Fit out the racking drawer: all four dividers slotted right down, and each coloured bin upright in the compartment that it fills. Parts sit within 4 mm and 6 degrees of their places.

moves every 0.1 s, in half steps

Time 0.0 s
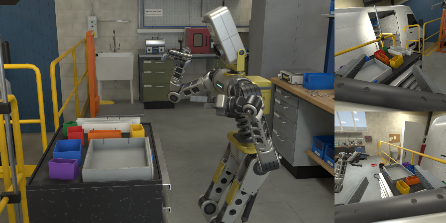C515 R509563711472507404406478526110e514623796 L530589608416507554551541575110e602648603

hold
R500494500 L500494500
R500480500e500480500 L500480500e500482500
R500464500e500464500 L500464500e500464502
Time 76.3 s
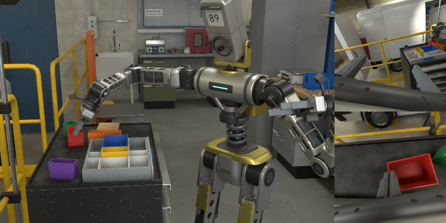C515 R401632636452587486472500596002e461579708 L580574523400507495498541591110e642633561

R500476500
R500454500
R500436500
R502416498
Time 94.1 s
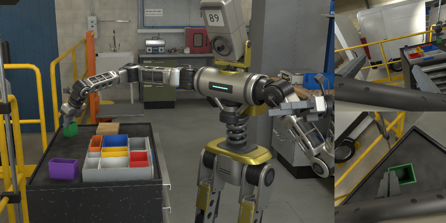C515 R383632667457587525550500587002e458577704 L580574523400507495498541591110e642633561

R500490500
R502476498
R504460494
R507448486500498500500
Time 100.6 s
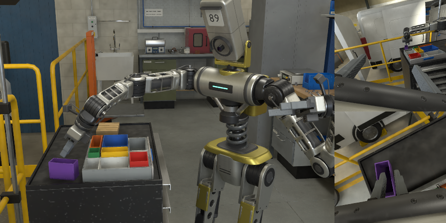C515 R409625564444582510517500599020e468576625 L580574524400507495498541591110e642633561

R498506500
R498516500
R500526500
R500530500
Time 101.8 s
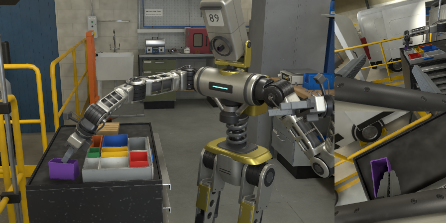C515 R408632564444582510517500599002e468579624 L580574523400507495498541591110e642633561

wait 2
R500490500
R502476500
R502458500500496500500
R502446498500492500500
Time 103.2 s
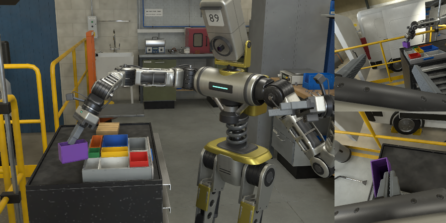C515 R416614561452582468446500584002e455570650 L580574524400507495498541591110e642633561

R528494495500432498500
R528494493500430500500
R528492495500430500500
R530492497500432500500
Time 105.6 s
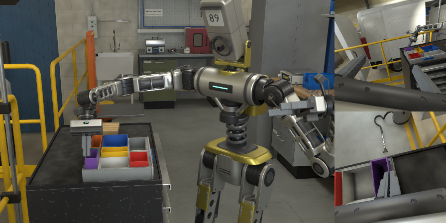C515 R429627560506582443400501490002e452583659 L580574523400507495498541591110e642633561

R500530500
R502520500
R500510500
hold
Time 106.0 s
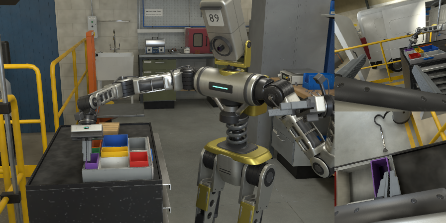C515 R429631560506582443400501490002e453585659 L580574524400507495498541591110e642633561

hold
R500502500500500500518
hold
hold
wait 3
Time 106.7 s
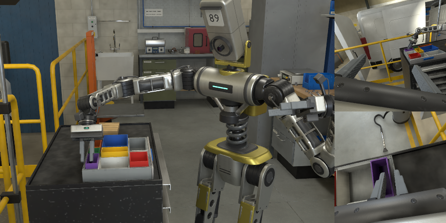C515 R429631560506582443400501490020e453585659 L580574523400507495498541591110e642633561

R500490500
R500480502
R506464506
R511450512500500500540
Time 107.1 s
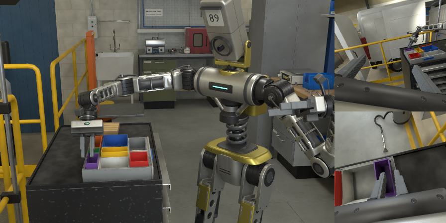C515 R430626561506582443400501490021e452584660 L580574523400507495498541591110e642633561

R519436523500500500540
R529430533500500500536
R538430544e494464552
R546436550
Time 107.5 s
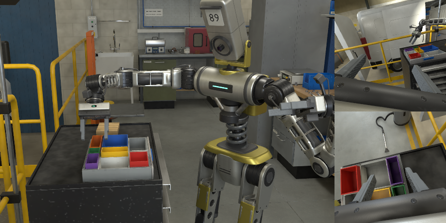C515 R437611569506582442400500491070e451577668 L580574523400507495498541591110e641633561

R544444546
R536456540
R525468527
R515480517
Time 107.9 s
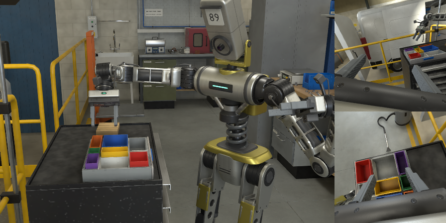C515 R444602576506582443400500491070e451573677 L580574524400507495498541591110e641633562

R508492506
R502498502
hold
hold
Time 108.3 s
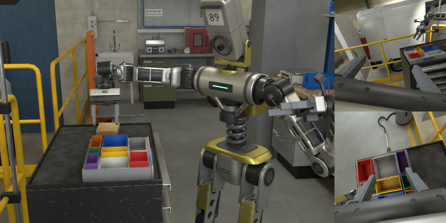C515 R444602577506582443400501491070e451573678 L580574523400507495498541591110e641633562

hold
hold
hold
hold
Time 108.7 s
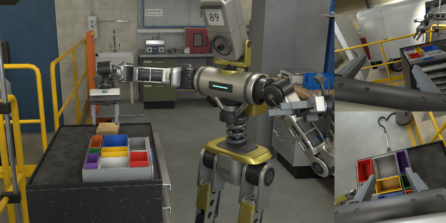C515 R444602577506582443400501491070e451573678 L580574523400507495498541591110e641633562

done
